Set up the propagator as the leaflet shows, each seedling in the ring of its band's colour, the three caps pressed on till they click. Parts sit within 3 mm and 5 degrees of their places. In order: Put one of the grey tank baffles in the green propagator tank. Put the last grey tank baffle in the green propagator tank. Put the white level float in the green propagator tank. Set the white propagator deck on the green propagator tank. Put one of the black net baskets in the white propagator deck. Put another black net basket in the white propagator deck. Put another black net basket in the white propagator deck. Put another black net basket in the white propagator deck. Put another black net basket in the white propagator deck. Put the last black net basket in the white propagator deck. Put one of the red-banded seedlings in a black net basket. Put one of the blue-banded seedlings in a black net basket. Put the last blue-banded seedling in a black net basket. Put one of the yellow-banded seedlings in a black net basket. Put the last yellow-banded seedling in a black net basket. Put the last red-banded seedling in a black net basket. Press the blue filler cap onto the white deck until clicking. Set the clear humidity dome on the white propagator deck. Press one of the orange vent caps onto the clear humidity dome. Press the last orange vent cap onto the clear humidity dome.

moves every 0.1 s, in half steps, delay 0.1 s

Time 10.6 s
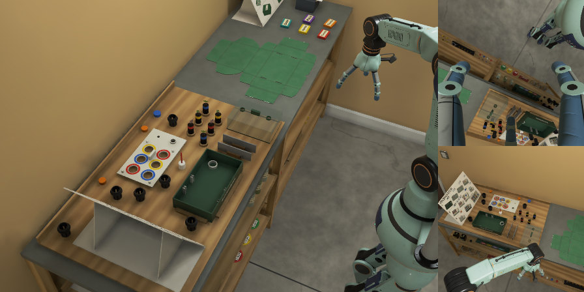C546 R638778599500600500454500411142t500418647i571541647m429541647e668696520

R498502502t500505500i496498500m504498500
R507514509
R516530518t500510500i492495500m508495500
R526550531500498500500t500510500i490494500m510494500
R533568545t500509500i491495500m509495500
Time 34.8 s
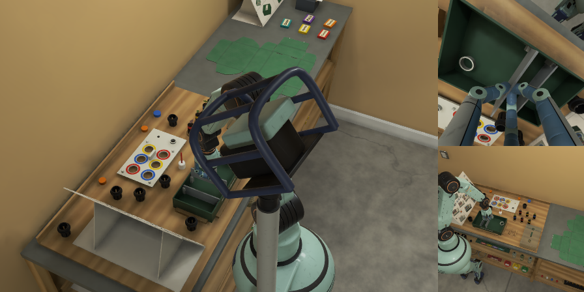C546 R498838538503600506457506410000t500490646i505505646m493505645e521703493

R500512500
R500512500
R500510500
R500510500
R500512500
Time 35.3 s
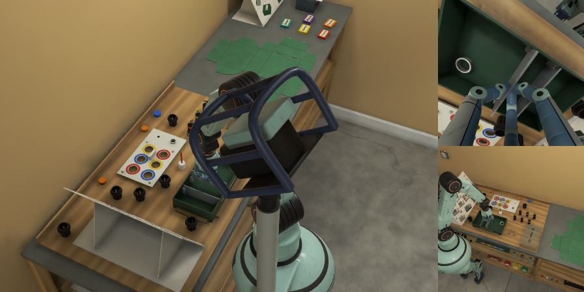C546 R498841538503600506457506410000t500490646i505505646m493505645e520704495

R500512500
R500510500
R500510500
R500510500
R500512500
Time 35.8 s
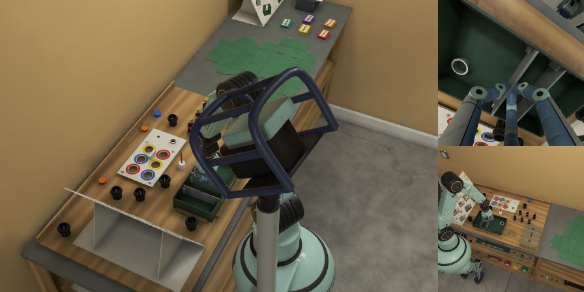C546 R498845538503600506457506410000t500490646i505505646m493505645e518706497

R500512500
R500510500
R500506500
hold
hold
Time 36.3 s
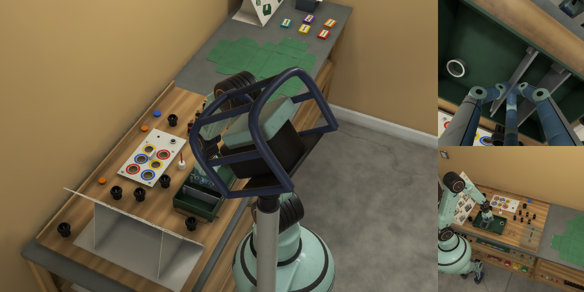C546 R498847538503600506457506410000t500490646i505505646m493505645e517707499

Rt500514493i486489490m514491491
Rt500506497i493495496m506496496
Rt500499500i501500500m499500500
Rt500498500i502501500m498501500
Rt500496500i504502500m496502500
Rt500496499i507503500
Rt500496499i508503500m496501501
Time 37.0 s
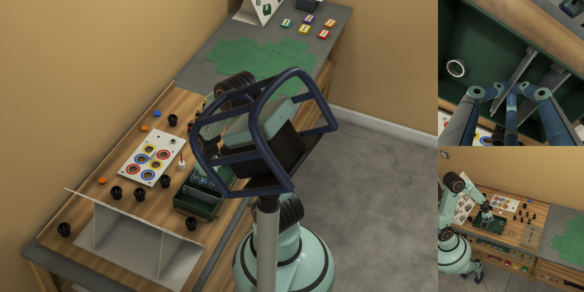C546 R498847538503600506457506410009t500486647i509507646m490507645e517707499

Rt500498500i505501500m497501501
hold
R500488500m498501501
R500474500
R495464507
